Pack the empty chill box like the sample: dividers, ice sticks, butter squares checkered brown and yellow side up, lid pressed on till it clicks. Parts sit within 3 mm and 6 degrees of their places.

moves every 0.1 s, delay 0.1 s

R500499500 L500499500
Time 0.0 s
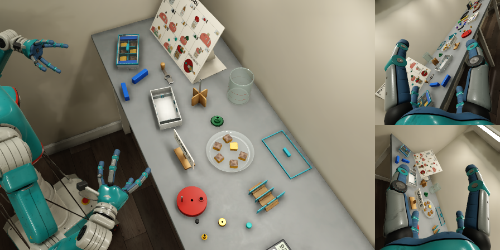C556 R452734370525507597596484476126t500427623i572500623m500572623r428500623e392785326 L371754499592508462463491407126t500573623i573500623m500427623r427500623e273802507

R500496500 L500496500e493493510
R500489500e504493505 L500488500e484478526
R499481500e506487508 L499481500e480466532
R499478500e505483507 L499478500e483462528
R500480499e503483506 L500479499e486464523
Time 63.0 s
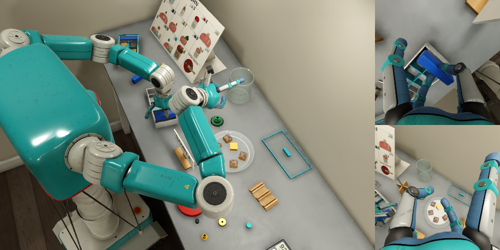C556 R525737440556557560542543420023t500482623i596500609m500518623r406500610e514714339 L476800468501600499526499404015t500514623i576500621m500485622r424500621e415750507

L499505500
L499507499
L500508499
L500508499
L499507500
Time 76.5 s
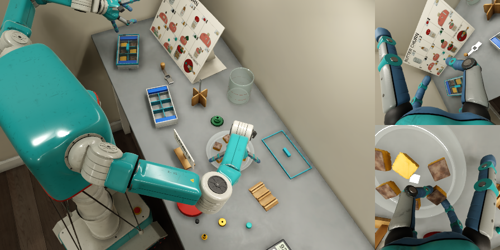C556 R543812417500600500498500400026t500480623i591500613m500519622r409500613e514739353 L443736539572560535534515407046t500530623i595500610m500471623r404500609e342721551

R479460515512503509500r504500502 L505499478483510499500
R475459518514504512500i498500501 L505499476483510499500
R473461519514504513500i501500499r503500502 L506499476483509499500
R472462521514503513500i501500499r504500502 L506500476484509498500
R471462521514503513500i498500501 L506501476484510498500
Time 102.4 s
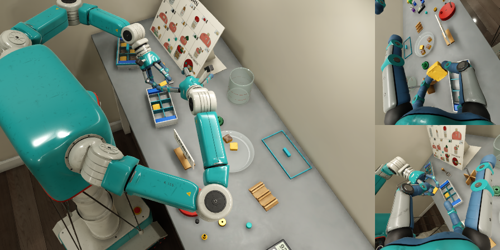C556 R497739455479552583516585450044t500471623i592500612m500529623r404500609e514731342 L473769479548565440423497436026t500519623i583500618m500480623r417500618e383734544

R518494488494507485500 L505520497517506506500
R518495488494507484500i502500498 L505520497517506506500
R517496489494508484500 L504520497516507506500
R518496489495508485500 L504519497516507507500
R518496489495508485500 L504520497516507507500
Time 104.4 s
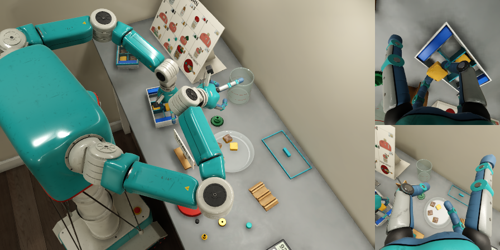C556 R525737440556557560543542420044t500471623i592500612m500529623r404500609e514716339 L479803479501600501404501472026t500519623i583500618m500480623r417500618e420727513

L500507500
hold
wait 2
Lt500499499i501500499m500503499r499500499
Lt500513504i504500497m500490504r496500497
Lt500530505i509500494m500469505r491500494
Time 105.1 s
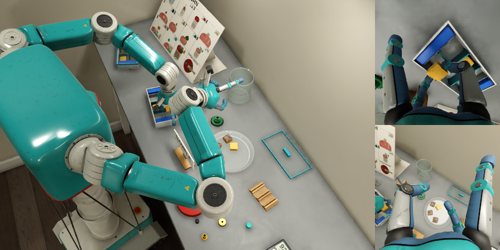C556 R525737440556557560543542420044t500471623i592500612m500529623r404500609e514716339 L480806479500600502404501473027t500520623i583500618m500480623r417500618e420729512

Lt500543503i512500491m500459503r489500492
Lt500537498i510500492m500460498r490500492
Lt500526495m500471495r494500495
Lt500512496
Lt500506497
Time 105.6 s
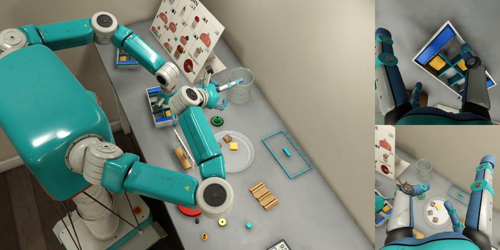C556 R525737440556557560543542420044t500471623i592500612m500529623r404500609e514716339 L480806479500600502404501473118t500567626i595500609m500435626r405500610e420729512

hold
hold
Lt500501500
hold
hold
hold
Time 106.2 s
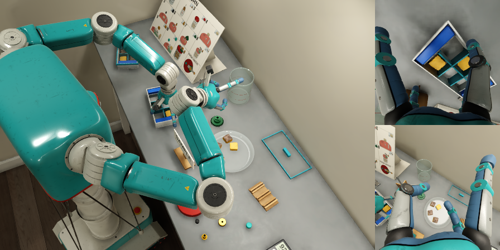C556 R525737440556557560543542420044t500471623i592500612m500529623r404500609e514716339 L480806479500600502404501473126t500573623i596500608m500428624r404500608e420729512

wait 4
R501508498498503507500 L499490500t500491500m500508499
R502518496496506513500 L498479501500499499500t500487500m500512499
R503527496495507515500 L493467510503498495500t500488500
R503533496496507515500 L488458519505496490500t500491500m500511500
R502535497496508515500 L485454524506495488500t500493500m500512500
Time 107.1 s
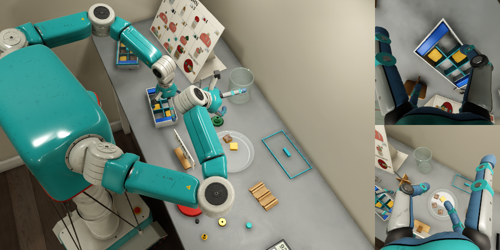C556 R526749439548572550526544414044t500471623i592500612m500529623r404500609e514720341 L477793483508600506405509470106t500559623i596500608m500440623r404500608e416719520

R502536498495508515500 L483454526506494488500t500495500m500513500
R503536498494508515500 L482456528506494487500t500495500m500512500
R503535498494509514500 L482458529506495487500t500494500m500512500e469466525
R502535498494509513500 L481459530506495488500t500493500m500512500
R501536498493509513500e501513512 L480460530506495488500t500492500m500512500
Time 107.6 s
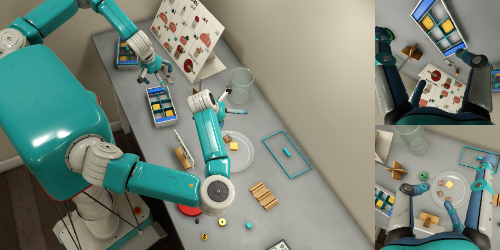C556 R527767438534587537502538408044t500471623i592500612m500529623r404500609e515727345 L469771497529594517413533463081t500551623i596500608m500457623r404500608e404704532

R502536498493510513500e501512513 L480461531505495487500t500492500m500512500
R502535499493510512500 L480462533505495487500t500492500m500505500
R501536499493510512500 L479464534505495487500t500489500m500505500
R501536498492510511500 L478465535505496487500t500488500m500504500
R501536498492511511500 L477468536504496487500t500496500m500502500
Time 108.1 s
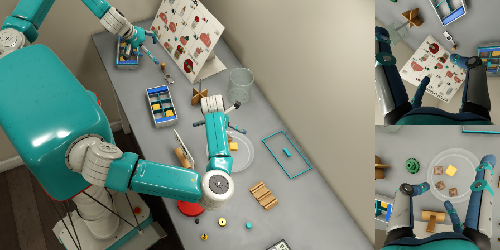C556 R528791436516597516475520405044t500471623i592500612m500529623r404500609e515737355 L457749517550581531430559460053t500535624i596500608m500469623r404500608e375691545

R502534500492511511500 L477470538504496486500t500496499i499500501m500509498r502500501
R501527500491510510500 L476475540504496486500t500496500i501500500m500501500r501500500
R501519499491510509500 L476479540504496486500t500496499i500500501m500503499
R500509500494506505500 L479486534503496486500t500494499i497500503m500505499r502500502
R500502500498502502500 L484493525503497487500t500498500i499500501m500498501r499500500
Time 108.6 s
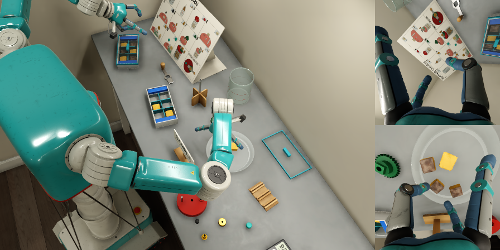C556 R528804436501600500456501410044t500471623i592500612m500529623r404500609e514743363 L446737537566565539449576461043t500530623i597500608m500474622r405500609e350691548

R500499499 L491497512502498492500m500497501
Li502500498r499500499
hold
L500499500
Li503500498r497500497
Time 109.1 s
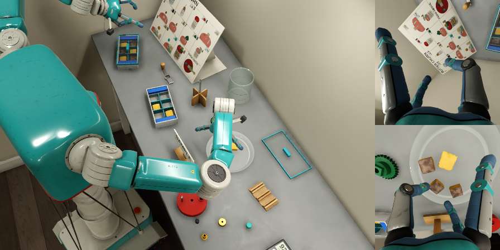C556 R528804436500600500456500410044t500471623i592500612m500529623r404500609e514743365 L443736541570557542457581461043t500528623i594500610m500472623r406500611e340693548

Lr497500497
Li502500498
R499498500 Lr497500497
hold
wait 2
R499511500
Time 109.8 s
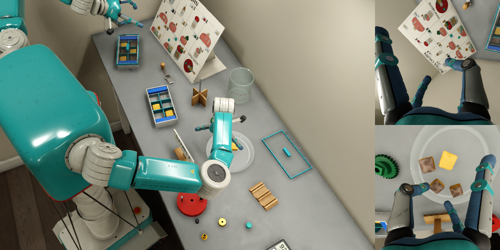C556 R528804436500600500456500410044t500471623i592500612m500529623r404500609e514743365 L443736542570557542457581461044t500528623i596500608m500472623r407500611e340693548

R499522500500501500500
R499522500
R499516500
R499508499
hold
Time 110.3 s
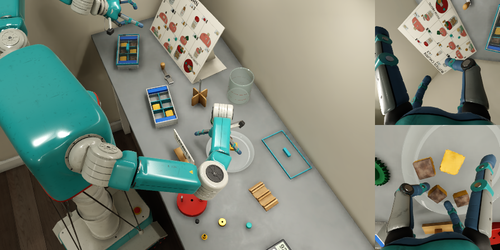C556 R528814436500600499455499411044t500471623i592500612m500529623r404500609e512747366 L443736542570557542457581461044t500528623i596500608m500472623r407500611e340693548

hold
Rt500505500m500496500
Rm500490500
Rt500505500m500495500
Rt500505500m500495500
hold
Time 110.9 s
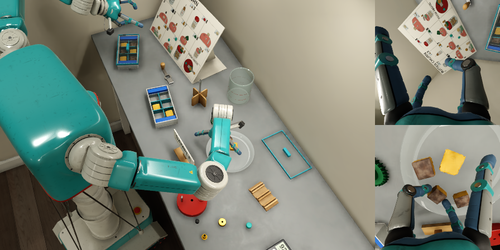C556 R528814436500600500455500411032t500477623i592500612m500522623r404500609e512747366 L443736542570557542457581461044t500528623i596500608m500472623r407500611e340693548

Rt500504499i503500497m500494498r502500501
Rt500502500i504500496m500497500r499500500
Rt500503499i504500497m500496499r500500501
R499497500t500505498i501500499m500494498r502500502
R499488500i499500501r505500504
R498477501t500505498i497500502m500493497r506500505
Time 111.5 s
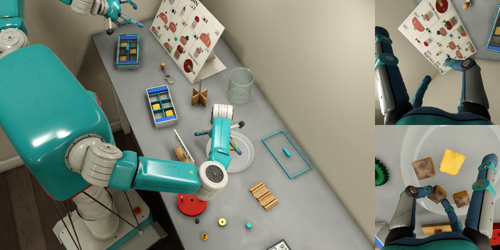C556 R528813436500600499455499411025t500481623i593500611m500519623r406500610e513746366 L443736542570557542457581461044t500528623i596500608m500472623r407500611e340693548

R491465505501499500500i496500503
R481458510500498500500
R473458514500498500500i495500503r499500500
R469462517500498500500
R465467519500498500500i496500503
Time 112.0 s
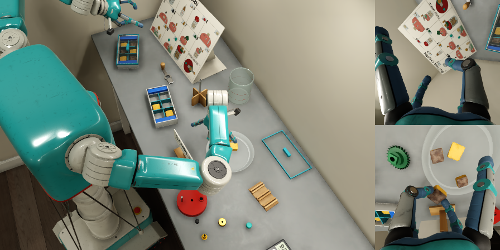C556 R521796440500600500457500410025t500481623i589500615m500519623r412500615e515740367 L443736542570557542457581461044t500528623i596500608m500472623r407500611e340693548

R462472521500498500500i496500502r501500500
R459478524500498500500r502500502
R457483525500498501500i498500501r504500502
R456488525500498501500
R456492525500498500500e492493535
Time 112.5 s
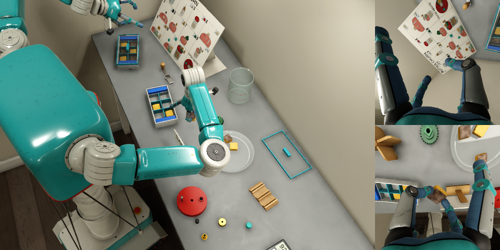C556 R497781454500600500461500408025t500481623i583500618m500519623r414500617e513737385 L443736542570557542457581461044t500528623i596500608m500472623r407500611e340693548

R455497525500498500500r502500501e490493536
R457502524500498500500
R465505520500498501500
R476505514500498501500
R487503506
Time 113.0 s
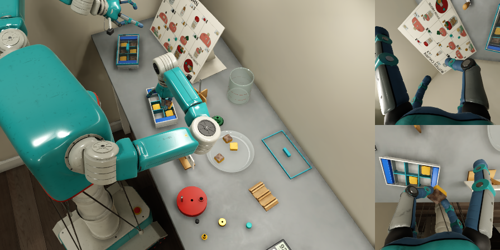C556 R477782465500600500464500407025t500481623i583500618m500519623r417500618e508736400 L443736542570557542457581461044t500528623i596500608m500472623r407500611e340693548

hold
R499498500
hold
hold
B500500506
R500499499 B500500518
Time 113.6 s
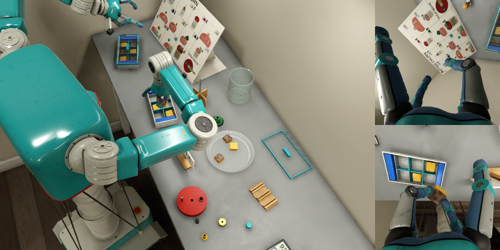C556 R474783467500600500465500406025t500481623i583500618m500519623r417500618e506736402 L443736542570557542457581461044t500528623i596500608m500472623r407500611e340693548

L499499499 B499500532
R498498500 L497499499 B499501544
R498498500500499499500 B499503553
B499504561
R500500501500500500500 L500499501 B499506569
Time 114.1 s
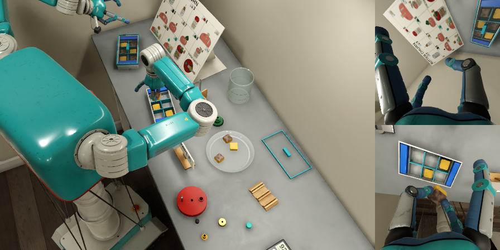C556 R466783477500600500480500402025t500481623i583500618m500519623r417500618e507736416 L424736546564557552463581455044t500528623i596500608m500472623r407500611e325693540

R499499500 B500508574
B499510573
B499513572
B500515574
L499499500 B501517569
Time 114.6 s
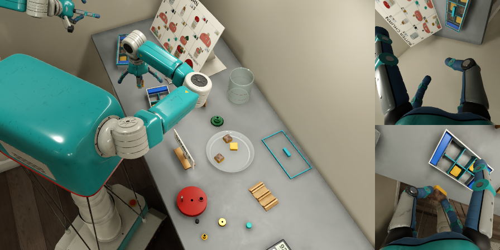C556 R448783494500600500507500400025t500481623i583500618m500519623r417500618e504736445 L388736549547557567477581447044t500528623i596500608m500472623r407500611e296693516

B502520558
B502521548
B501523533
B500525521
L501498498 B500526517
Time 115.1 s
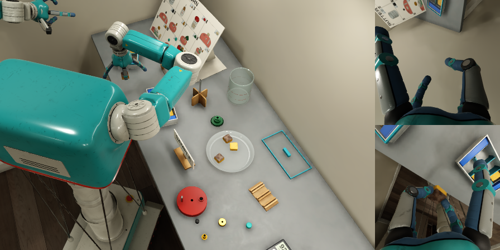C556 R433783504500600500526500403025t500481623i583500618m500519623r417500618e497736468 L365737547534557575487581443044t500528623i596500608m500472623r407500611e278693493

hold
L500498499
R501499499
hold
hold
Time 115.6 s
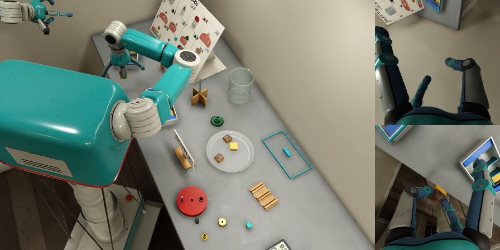C556 R432783504500600500527500404025t500481623i583500618m500519623r417500618e496736471 L363736546532557575488581443044t500528623i596500608m500472623r407500611e276693491

hold
R504498498500508500500 B500500500
R509499497500516500500
R512500497500518500500
R514501496500519500500
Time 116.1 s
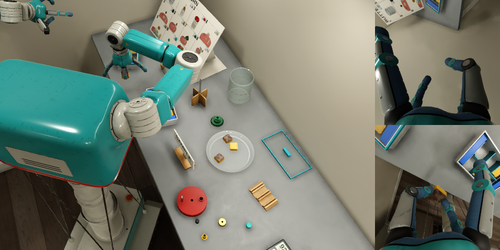C556 R434783504500600500513500401025t500481623i583500618m500519623r417500618e497737470 L363736546532557575488581443044t500528623i596500608m500472623r407500611e276693491

R515501496500519500500
R515503496500518500500
R514504496500518500500
R514504497500518500500
R514505497500519500500
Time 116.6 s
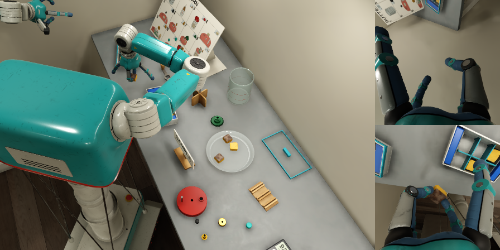C556 R442785502500600500477500403025t500481623i583500618m500519623r417500618e504739466 L363736546532557575488581443044t500528623i596500608m500472623r407500611e276693491

R513506496500519500500
R513506496500518500500
R513506497500518500500
R513507497500518500500
R512507496500518500500
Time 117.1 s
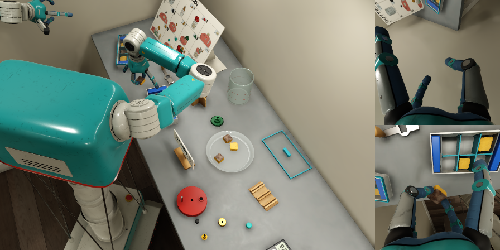C556 R450790501500600500442500419025t500481623i583500618m500519623r417500618e510743460 L363736546532557575488581443044t500528623i596500608m500472623r407500611e276693491

R512507496500519500500
R513508497500519500500
R512509497500518500500
R511509497500518500500
R511509497500518500500
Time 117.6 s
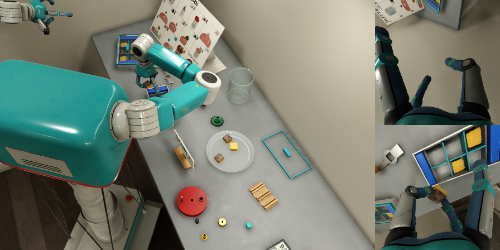C556 R456794499500600500419500441025t500481623i583500618m500519623r417500618e513747455 L363736546532557575488581443044t500528623i596500608m500472623r407500611e276693491

R511509498500518500500
R508507498500519500500
R506505498501517500500
R503502498501510500500
R501499499500504500500
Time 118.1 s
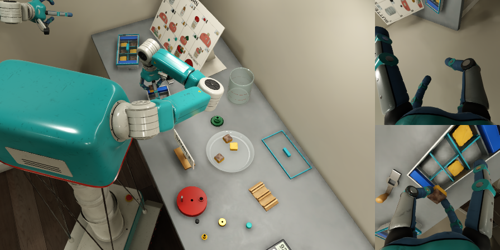C556 R461799498500600500405500470025t500481623i583500618m500519623r417500618e516750451 L363736546532557575488581443044t500528623i596500608m500472623r407500611e276693491

hold
hold
R499510494500500500500
R499520490499501499500
R500518492
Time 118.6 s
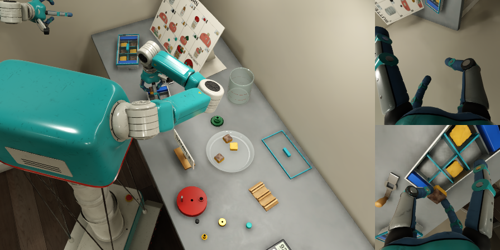C556 R461803496501600499404500473025t500481623i583500618m500519623r417500618e516753449 L363736546532557575488581443044t500528623i596500608m500472623r407500611e276693491

R500510498500501500500
R500505500
hold
hold
hold
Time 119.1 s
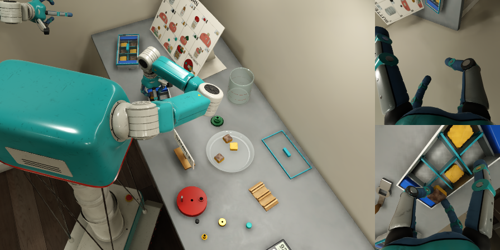C556 R461807496501600499404500474025t500481623i583500618m500519623r417500618e515755448 L363736546532557575488581443044t500528623i596500608m500472623r407500611e276693491

R500498496
R500498494
hold
hold
R500499499
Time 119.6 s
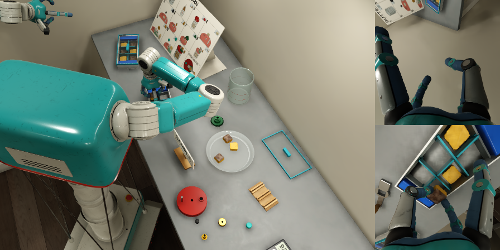C556 R461806495500600499404500474025t500481623i583500618m500519623r417500618e516755448 L363736546532557575488581443044t500528623i596500608m500472623r407500611e276693491

hold
Rt500504499
Rt500496502i502500499m500501501r498500499
Rt500481505i506500496m500518504r493500496
Rt500464504i510500493m500539504r491500494
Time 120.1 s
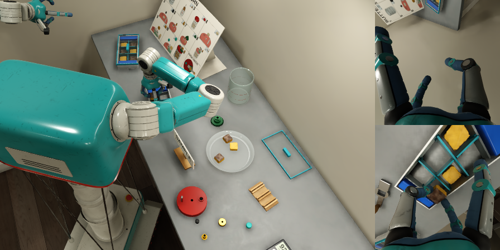C556 R461807495500600499404500474028t500478624i584500617m500520623r416500617e516755448 L362736546532557575488581443044t500528623i596500608m500472623r407500611e276693491

Rt500454499i510500492m500548500r490500492
Ri508500494m500538496r492500494
Rt500481495i505500496m500522495
Rt500492497
hold
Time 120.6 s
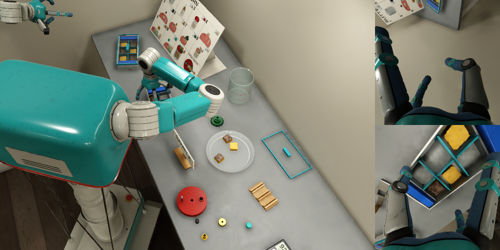C556 R461807495500600499404500474126t500430624i596500608m500570624r404500609e516755448 L362736546532557575488581443044t500528623i596500608m500472623r407500611e276693491

hold
Rt500498500
Rt500499500i502500498
hold
Rt500501500
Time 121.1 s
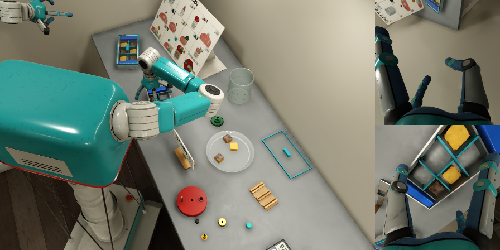C556 R461807495500600499404500474126t500426623i595500610m500572623r404500608e516755448 L362736546532557575488581443044t500528623i596500608m500472623r407500611e276693491

hold
hold
hold
hold
hold
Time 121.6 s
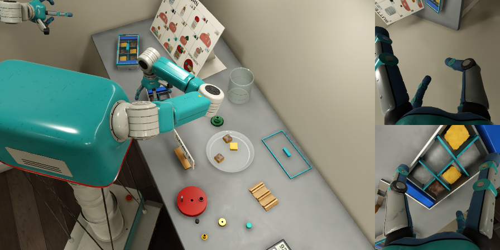C556 R461807495500600499404500474126t500427623i595500610m500572623r404500608e516755448 L362736546532557575488581443044t500528623i596500608m500472623r407500611e276693491

R500490499t500504500i501500499m500496500
R501480499500499500500t500512500m500488500
R507470495500492500500t500512500m500488500
R514464490500485500500t500510500m500489500
R519463486500481500500t500507500i502500498m500489500
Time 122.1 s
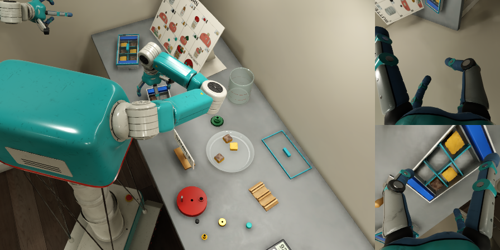C556 R464795493500600499407500463106t500440624i594500610m500560623r404500609e520748447 L362736546532557575488581443044t500528623i596500608m500472623r407500611e276693491

R521464485500481500500t500506500m500489500e522471488
R524466484500481500500t500505500m500489500e524466484
R526469483500481500500t500506500m500489500e524468479
R528473480500481500500t500507500m500489500
R530476479500481500500t500508500m500489500
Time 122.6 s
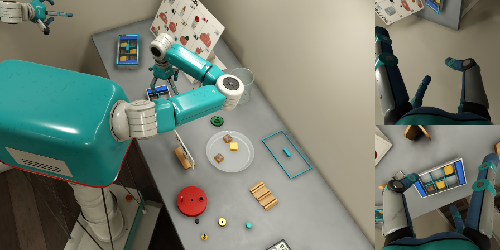C556 R477779485500600500424500435084t500448624i594500611m500545624r404500609e530735440 L362736546532557575488581443044t500528623i596500608m500472623r407500611e276693491

R532481478500481500500t500508500m500488500
R533484478500481500500t500508500m500488500
R535488477500481499500t500508500m500494500
R536493476500481499500t500512499m500495499
R536498476499481500500t500512499
